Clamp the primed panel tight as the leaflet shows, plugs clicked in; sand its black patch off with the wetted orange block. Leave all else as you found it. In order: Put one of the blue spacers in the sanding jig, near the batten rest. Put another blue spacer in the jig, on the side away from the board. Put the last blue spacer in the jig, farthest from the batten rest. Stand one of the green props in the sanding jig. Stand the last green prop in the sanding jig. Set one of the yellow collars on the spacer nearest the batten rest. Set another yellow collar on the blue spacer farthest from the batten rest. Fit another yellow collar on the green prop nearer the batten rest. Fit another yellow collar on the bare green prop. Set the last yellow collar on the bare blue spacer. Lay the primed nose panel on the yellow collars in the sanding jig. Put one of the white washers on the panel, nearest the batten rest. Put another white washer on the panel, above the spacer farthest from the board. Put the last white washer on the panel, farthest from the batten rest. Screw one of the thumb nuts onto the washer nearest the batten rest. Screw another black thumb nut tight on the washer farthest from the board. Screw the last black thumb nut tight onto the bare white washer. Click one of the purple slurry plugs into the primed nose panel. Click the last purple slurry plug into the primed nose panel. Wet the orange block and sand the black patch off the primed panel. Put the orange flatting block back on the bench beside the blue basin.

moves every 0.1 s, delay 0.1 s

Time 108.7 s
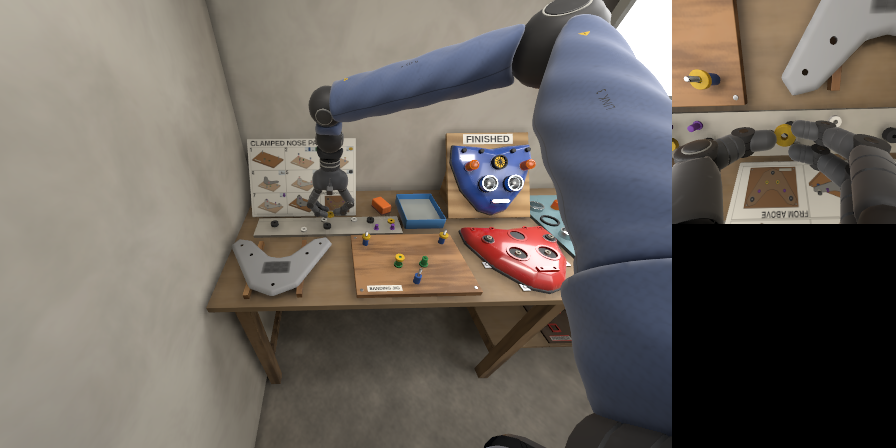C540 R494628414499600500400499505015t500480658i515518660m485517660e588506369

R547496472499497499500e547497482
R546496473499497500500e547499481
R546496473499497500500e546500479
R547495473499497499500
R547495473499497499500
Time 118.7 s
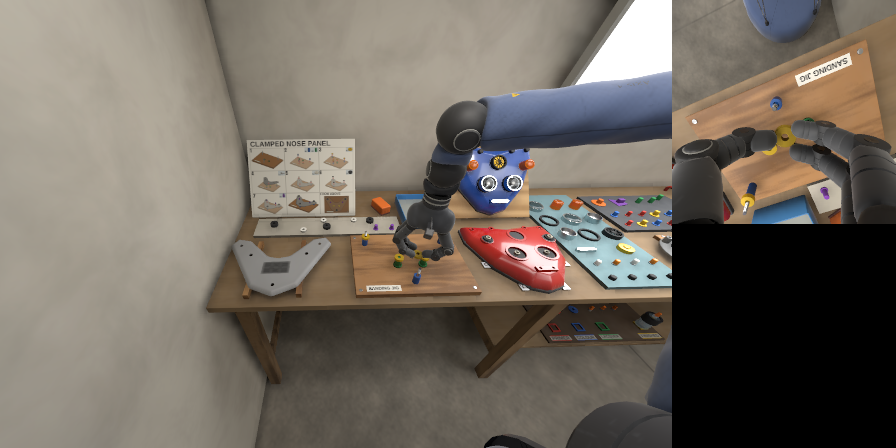C540 R558627365500600501408500539015t500480658i515518660m485518660e657515331

R500507486
R499506493
R499503497499500500500
hold
hold
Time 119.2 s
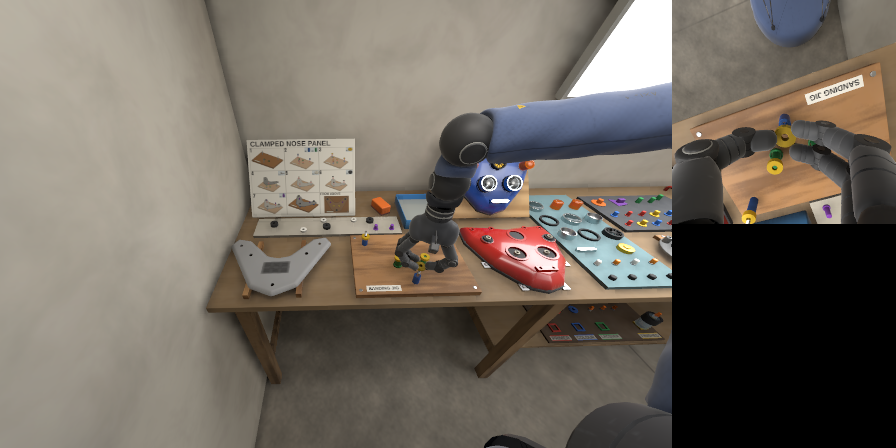C540 R559630358501600500407501536015t500480658i515518660m485518660e658517331

hold
R499499499
R499501499
R500503499
R500504499
R499504499
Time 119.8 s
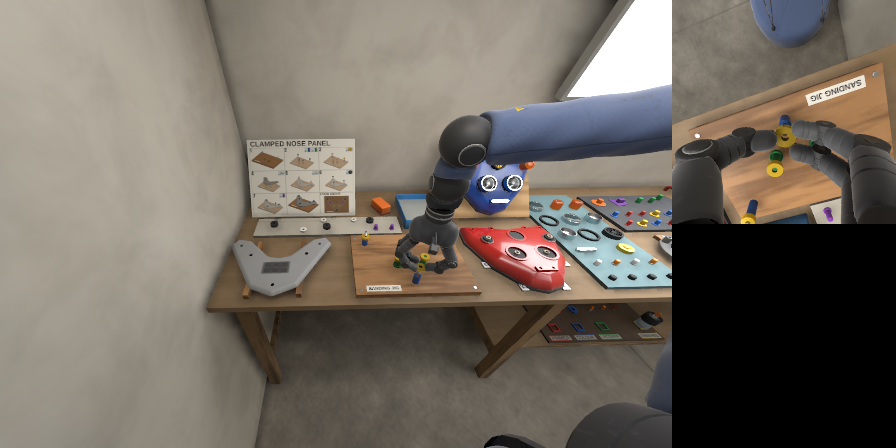C540 R559631358501600499407501536015t500480658i515518660m485518660e658517331

R499504499
R499504498
R499504498
R499504499e504503498
R499504499t500505498i500494497m500494497e503503498
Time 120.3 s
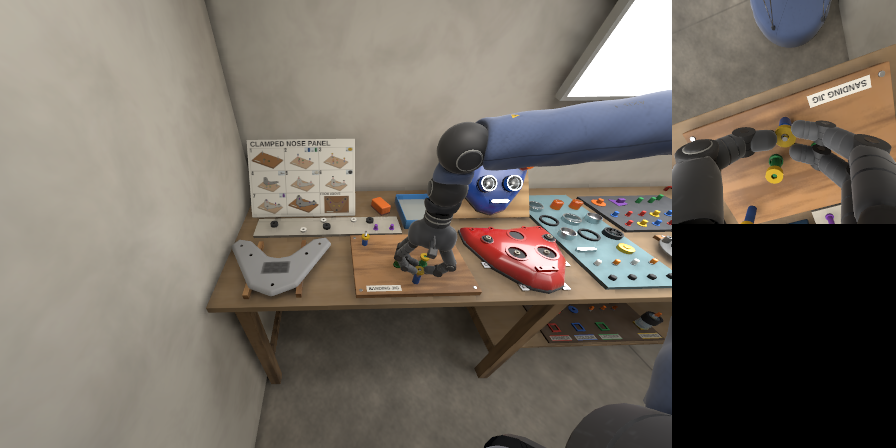C540 R559634358501600499407501536015t500480658i515518660m485518660e658519332

R499504499e503504499
R499505499e503506500
R499505499e504504499
R499504499
R499504499
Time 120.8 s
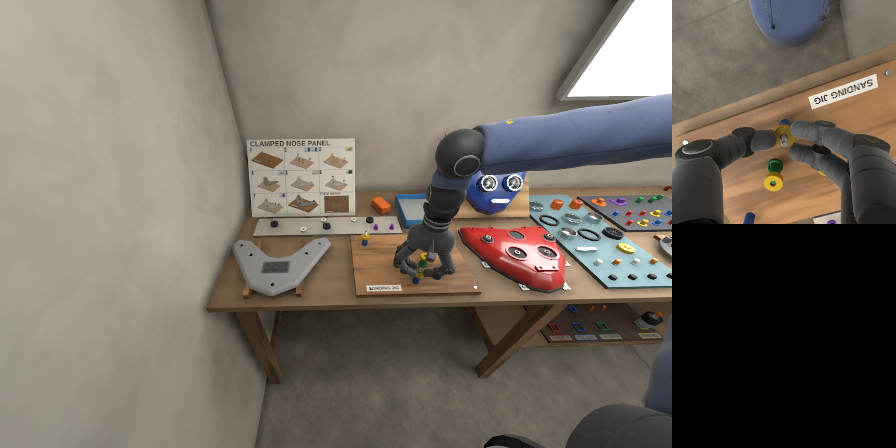C540 R559637358500600499407501536015t500480659i515517660m485517660e657520332

R499503499
R499499499
hold
hold
hold
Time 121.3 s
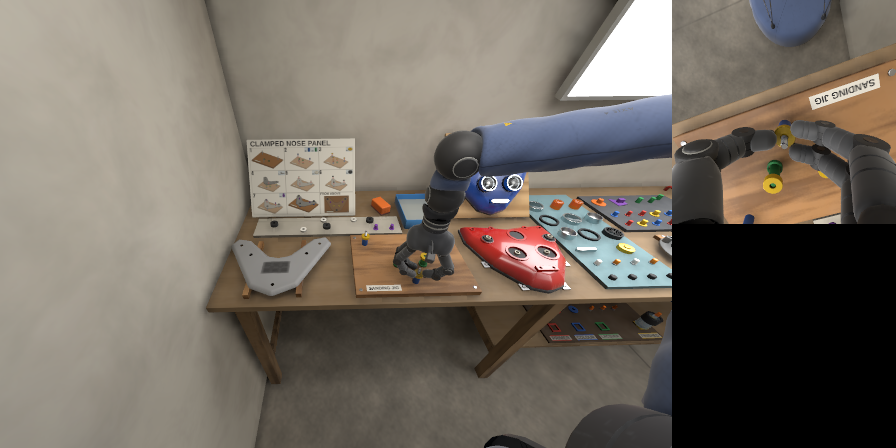C540 R559638358501600499407501536015t500480659i515517660m485517660e657520333

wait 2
Rt500505498i500496498
R500498499t500502499i500498499m500498499
Rt500499500i500501500m500501500
R499497499t500498500i500502500m500502500
R499496499t500497500i500503500m500503500
R499495499t500493500i500508500m500508500
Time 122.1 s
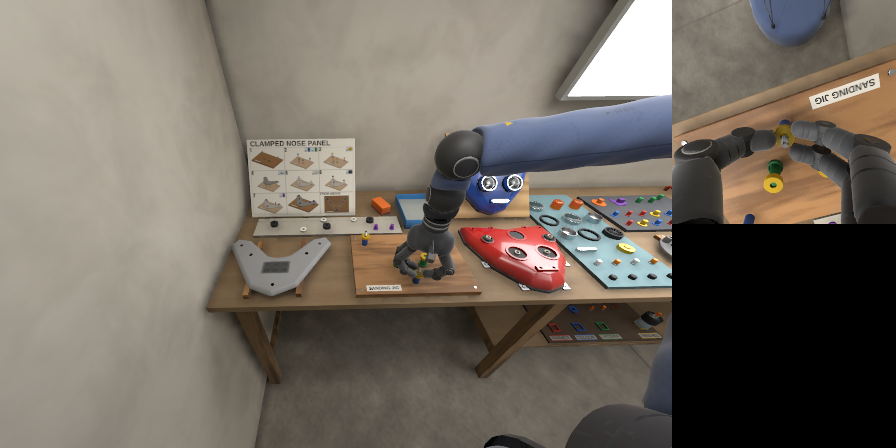C540 R559638358501600499407501536015t500479659i515517660m485517660e657520333

R499492498t500486501i500515500m500515500
R497484498500499500500t500484507i500522512m500522512
R493477499500497500500t500479516i500520516m500520516
R482472500500491500500t500476515i500524514m500524514
R469471500500485500500t500473509i500524507m500524507e479477513
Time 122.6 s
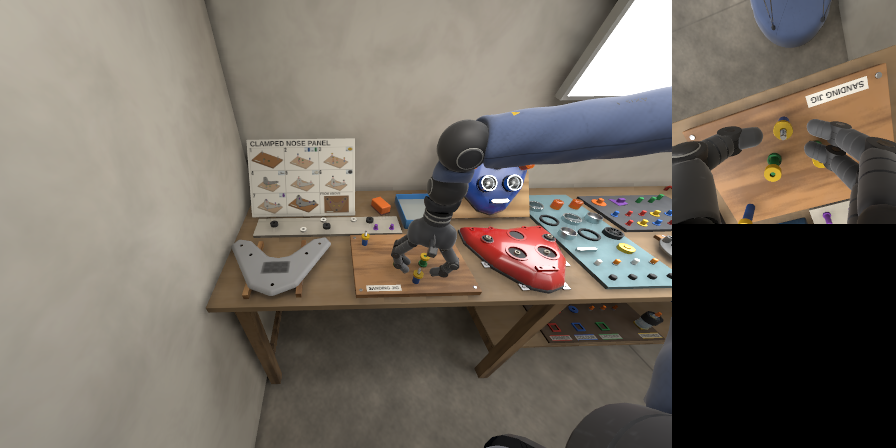C540 R558631358500600500406500534060t500459668i515541671m485541671e657517332

R457479501500480500500t500473503i500526503m500525503e466475523
R450489502500477500500t500472500i500529501m500528501e459480529
R447497502500473500500t500476499i500522501m500522501e454486532
R447499502500470500500t500484499i500516499m500515499e453490532
R448499501500468501500i500508499m500509499e455492528
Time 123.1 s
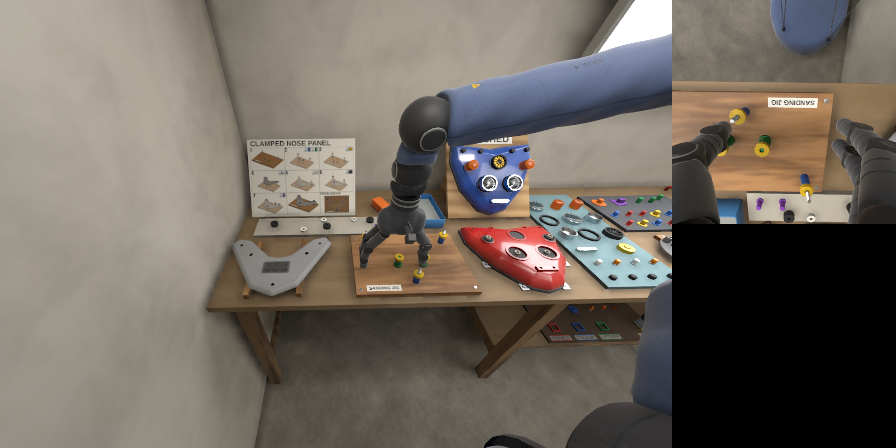C540 R535623359501600500400501495145t500415677i515583679m485582679e636504345

R448500501500467501500e453493526
R448500501500466501500e452494524
R447500501500464501500t500501500e450495522
R447500501500465501500e451496519
R447500502500466501500e451497517
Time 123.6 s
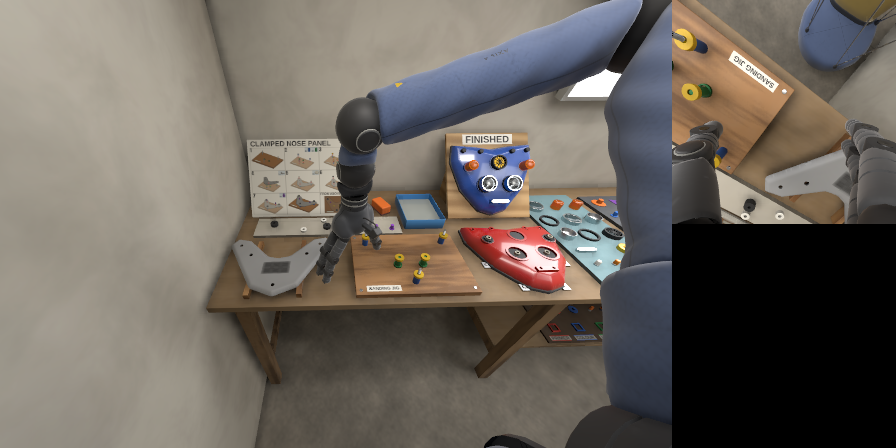C540 R508624360501600499422500437152t500408676i515591678m485591678e607499359

R447500502500467501500e451496514
R448500501500468501500
R448500501500470501500
R448500501501473501500
R451501501501478501500e454498506
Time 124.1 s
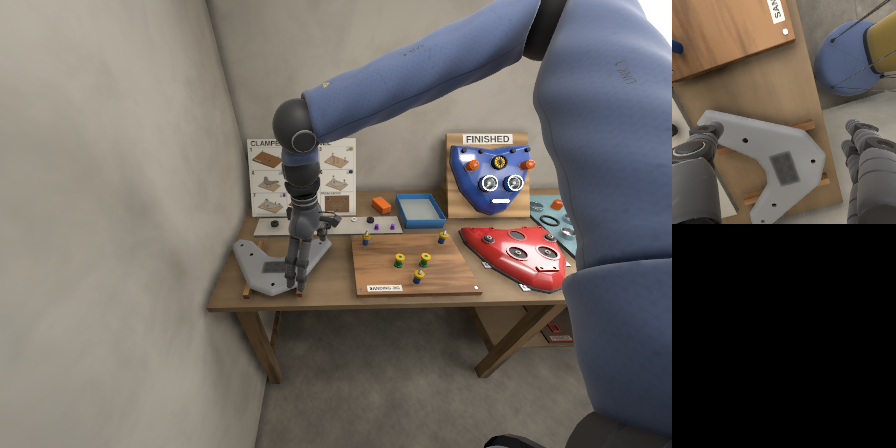C540 R480624361501600499473499404152t500408676i515591678m485591678e579496366

R457500501501483501500e460498503
R465500501501487501500e468501502
R473501500500491501500e476503502
R481501500e483504502
R488501500500498500500
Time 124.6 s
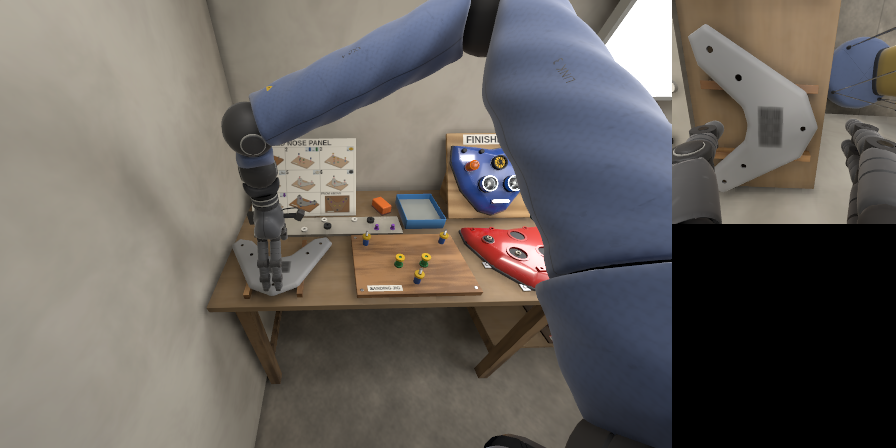C540 R460625362501600500503500400152t500408676i515591678m485591678e558495368

R494501499
hold
R499499499
hold
hold
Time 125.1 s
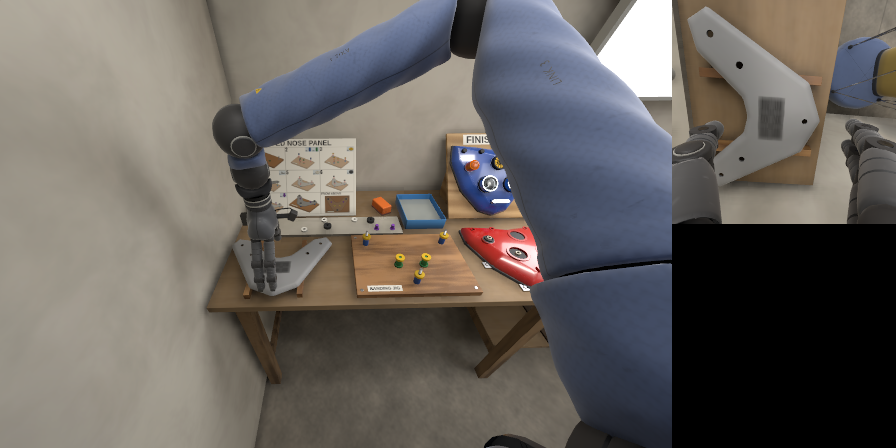C540 R455626362501600499506499400152t500408676i515591678m485591678e554496368

hold
R499503499
R498509499
R498517499500501500500
R498522500
R498524500
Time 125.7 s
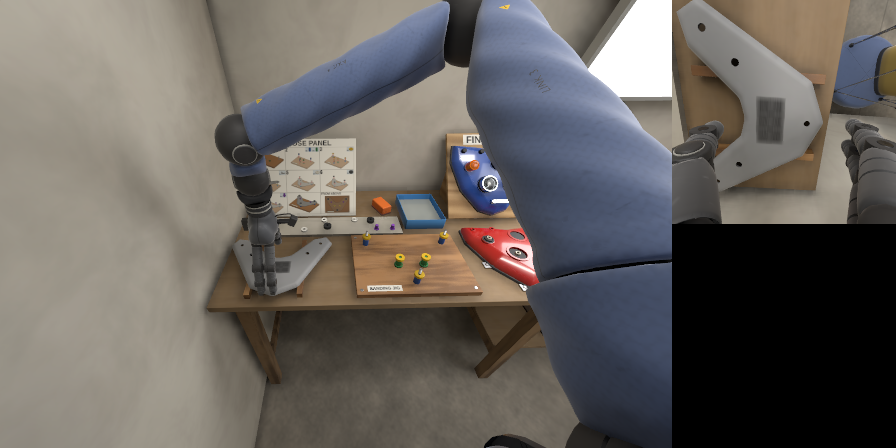C540 R455632362501600499505499400152t500408676i515591678m485591678e553499369

R499523499
R499519499
R499514499e498510504
R499509499e499505502
R499505499
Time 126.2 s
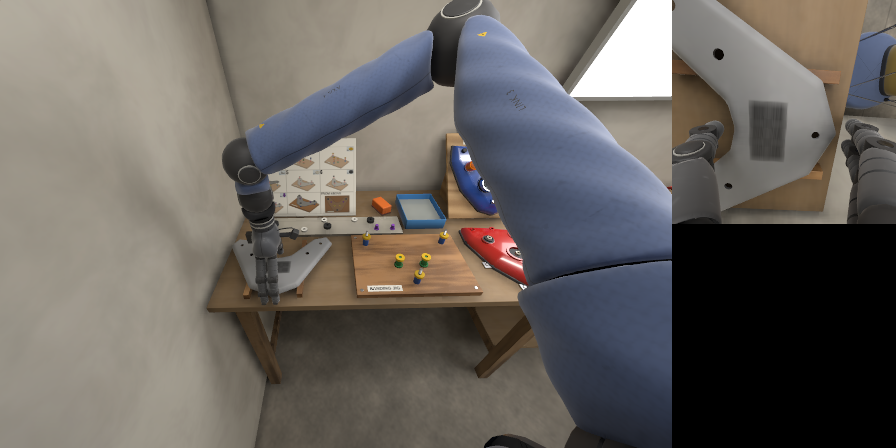C540 R455642362501600499505499400152t500408676i515591678m485591678e551506372

hold
hold
R500499499
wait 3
Rt500509500i500491500m500491500
Rt500512500i500488500m500487500
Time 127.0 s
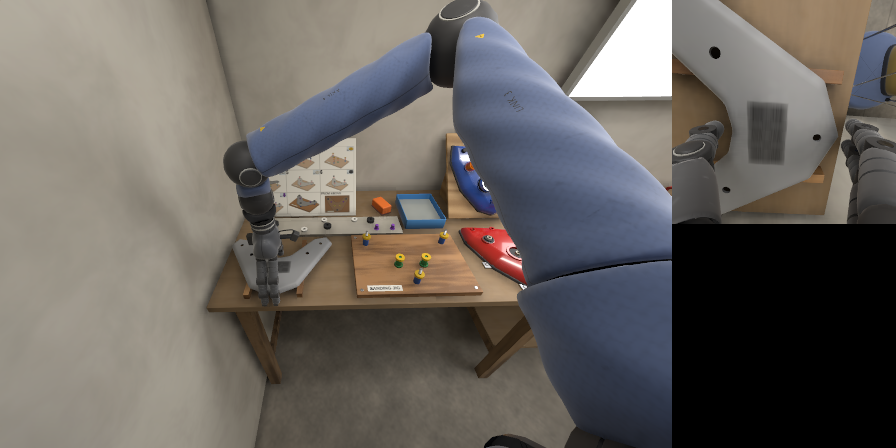C540 R455643362501600499505499400152t500409677i515590678m485591678e550507373

Rt500511500i500489500m500489500
Rt500509500i500489500m500489500
Rt500507500i500489500m500489500
Rt500498501i500499500m500499500
Rt500509504i500495502m500495502
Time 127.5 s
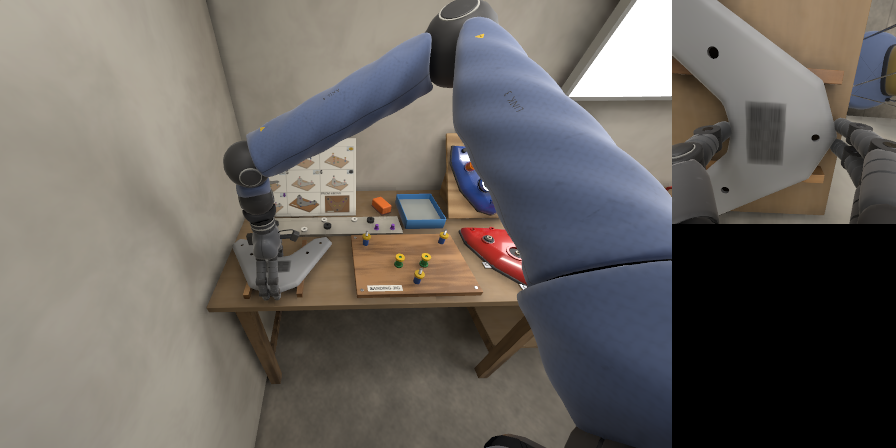C540 R455643362501600499505499400132t500420676i515574678m485574678e550507373

Rt500520505i500488503m500488503
Rt500523504i500485503m500485503
R499500498500500500500t500524502i500482501m500482501
hold
Rt500524502
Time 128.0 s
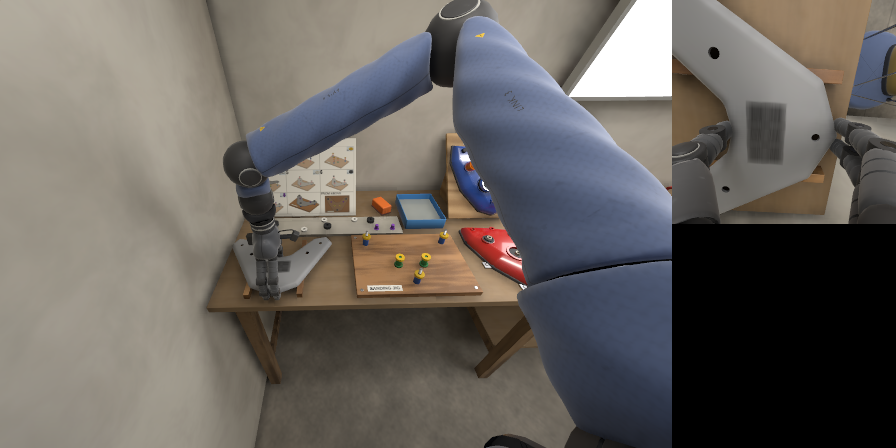C540 R455643362500600500505500400130t500422678i515574679m485574679e550507373

R499499499i500483502
R499498499
R499496499
R500492499
R500488499
R501481499
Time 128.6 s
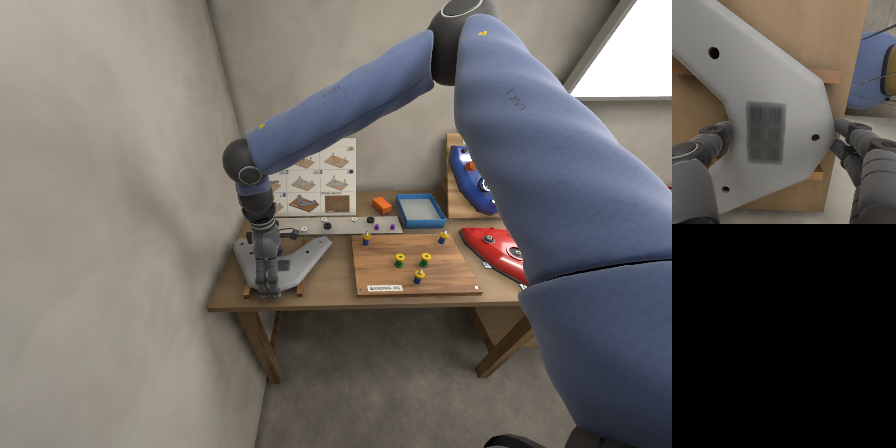C540 R455641362500600499505499400130t500422678i515574678m485574678e551506372

R504472499
R514468499
R530469500e536480491
R543476501e548484491
R551486501e552491491
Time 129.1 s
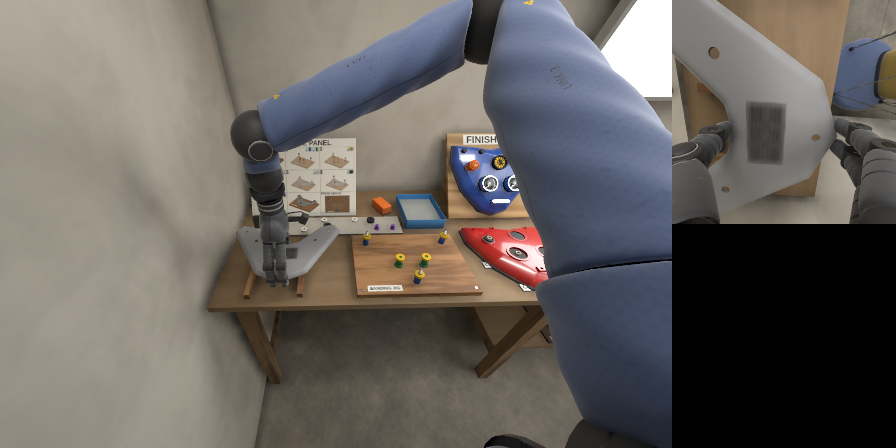C540 R462629363500600500505500400130t500422678i515574678m485574678e561498369

R553495501e552498492
R553498502e553500490
R553499501e553503489
R553498501e553503486
R553497501e554503484
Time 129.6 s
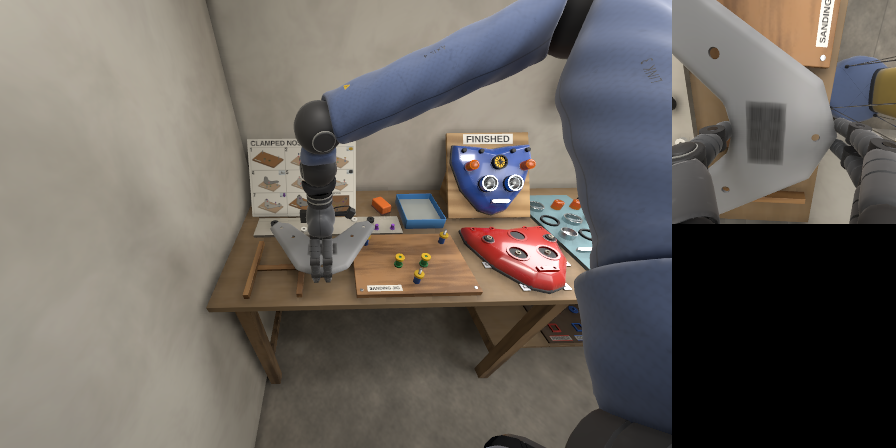C540 R490626364500600499505499400130t500422678i515574678m485574678e590495364

R553498501e553505482
R553498502500501499500e554505479
R553498502e551507477
R553498501e551509475
R553498501e551510472
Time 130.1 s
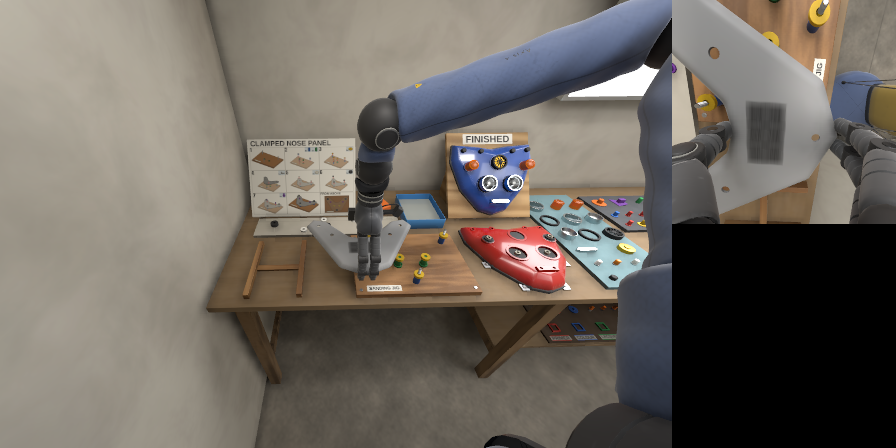C540 R522625366500600499504499400129t500422678i515574678m485574678e619498353

R551498501e548510471
R548498501
R543499501
R537501501
R530503501e525512482
